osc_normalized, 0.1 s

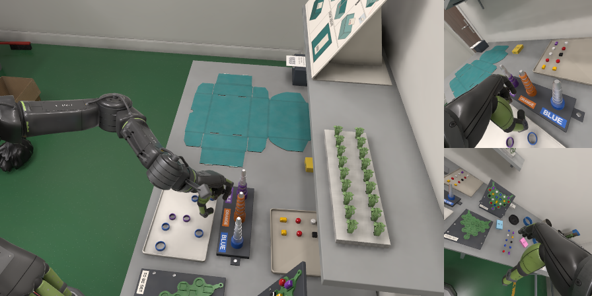R 444 -103 334, 0 0 -100, 100 0 0, 96, tips 15 -12 123, 21 106 124, 4 106 125, -13 107 122, -28 104 102. L 591 335 73, 23 -5 -97, -42 -91 -5, 24, tips 17 -20 107, 16 -74 108, 7 -44 72, -10 -41 63, -21 -39 57. Base. Camera 787 -288 913, -21 69 -69, 95 30 1

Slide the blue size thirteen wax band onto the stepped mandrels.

[0.000, 0.000, 0.000, 0.000, 0.000, 0.000, -1.00, 0.000, 0.000, 0.000, 0.000, 0.000, 0.000, 0.000, 0.000, 0.000, 0.000, 0.000, 0.000, 0.000, 0.000, 0.000, -0.079, -0.086, -0.043, -0.042, -0.016, -0.106, 0.47, 0.000, 0.000, 0.000, 0.000, 0.000, 0.000, 0.000, 0.001, 0.009, -0.006, 0.000, 0.005, 0.000, 0.000, 0.000, 0.000, 0.000, 0.000]
